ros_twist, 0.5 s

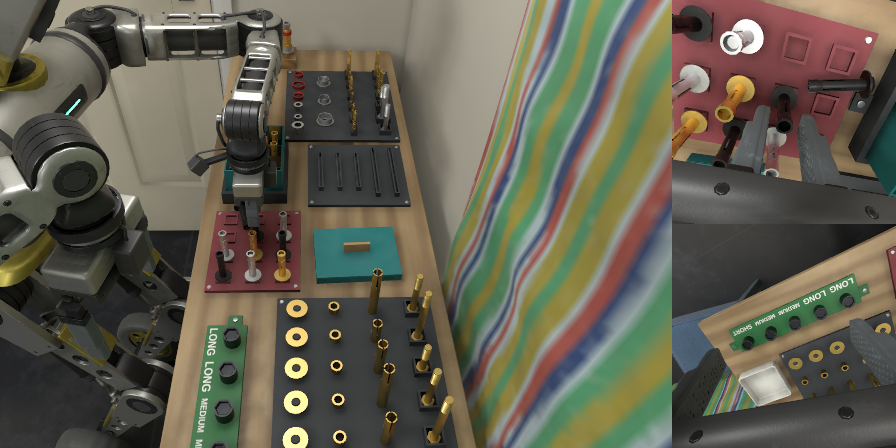R 342 -307 270, 0 0 -100, 0 100 0, 110. L 378 49 69, 0 0 -100, -21 98 0, 26. Base. Camera 619 -617 777, -9 68 -72, 99 17 4

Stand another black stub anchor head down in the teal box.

right_twist: {linear: {x: 0.000, y: 0.000, z: 0.000}, angular: {x: 0.00, y: 0.00, z: 0.00}}
right_gripper: {position: 0.110}
left_twist: {linear: {x: -0.001, y: 0.002, z: 0.034}, angular: {x: 0.00, y: 0.00, z: 0.00}}
left_gripper: {position: 0.008}
cmd_vel: {linear: {x: 0.000, y: 0.000}, angular: {z: 0.000}}
